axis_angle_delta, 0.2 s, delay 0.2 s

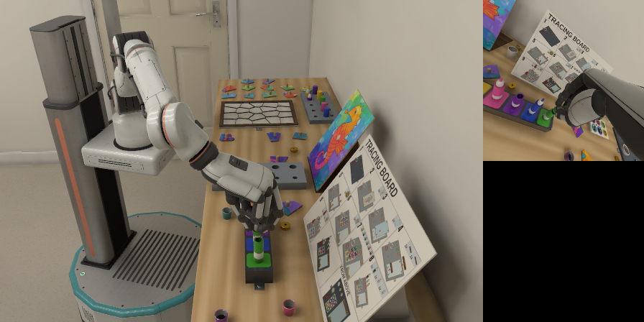R 641 -502 153, 12 -1 -99, 98 16 12, 5, tips 22 53 177, 34 78 178, 9 80 178, -15 61 80, -31 60 73. Base. Camera 833 -1225 766, -25 82 -52, 96 28 -2

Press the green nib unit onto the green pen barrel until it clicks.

position: 0.1 0.2 0.0; gripper: 0.0; thumb: 0.0 0.9 -0.2; index: -0.1 -0.4 -0.1; middle: 0.0 -0.7 -0.3; ring: 0.0 0.0 0.0; little: 0.1 0.0 0.0
base: 0.0 0.0 0.0
